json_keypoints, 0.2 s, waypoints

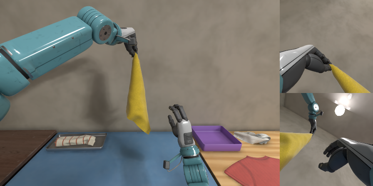R 691 -129 1078, 93 25 26, -25 -7 97, 34, tips 15 23 124, 21 71 125, 4 72 125. L 757 26 1317, 67 -24 -71, -67 24 -71, 0, tips 15 -39 125, 22 -50 125, 4 -49 127. Base. Head 0 17. Camera 200 0 1317, 96 0 -29, 0 -100 0
{"right": {"points": [579.5, -159.4, 1047.1, 698.1, -127.1, 1052.1, 684.6, -130.8, 1104.2], "thumb": [15.2, 22.5, 124.5], "index": [21.3, 71.4, 125.1], "middle": [4.3, 71.6, 125.1]}, "left": {"points": [677.3, 54.3, 1401.8, 750.4, 28.0, 1309.9, 763.7, 23.2, 1324.0], "thumb": [15.2, -39.3, 125.5], "index": [21.7, -49.8, 125.5], "middle": [4.4, -48.7, 126.6]}, "base": [0.0, 0.0, 0.000], "head": [0.002, 0.299]}

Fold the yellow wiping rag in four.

{"right": {"points": [579.7, -159.2, 1047.0, 698.3, -126.9, 1051.8, 684.7, -130.5, 1104.3], "thumb": [15.3, 21.9, 124.5], "index": [21.3, 71.4, 125.0]}, "left": {"points": [677.2, 54.3, 1401.9, 750.4, 28.0, 1310.0, 763.7, 23.2, 1324.1], "thumb": [16.9, -58.4, 118.6], "index": [19.5, -39.2, 121.5], "middle": [4.8, -41.0, 122.5]}, "base": [0.0, 0.2, 0.000]}
